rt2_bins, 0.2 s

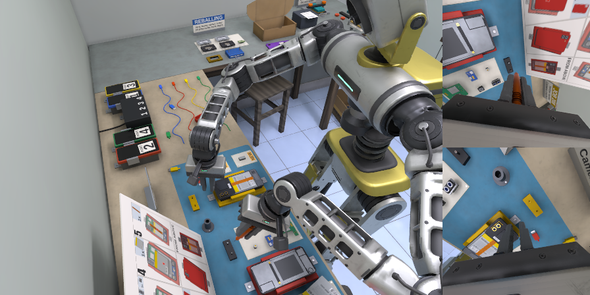R 474 -17 869, 0 0 -100, 95 -32 0, 14. L 415 195 934, 44 -12 -89, 84 -29 45, 14. Base. Camera 523 553 1615, -12 -69 -71, -98 20 -3

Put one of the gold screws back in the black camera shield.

0 142 133 128 128 129 101 224 128 128 128 128 128 128 255 128 128 128
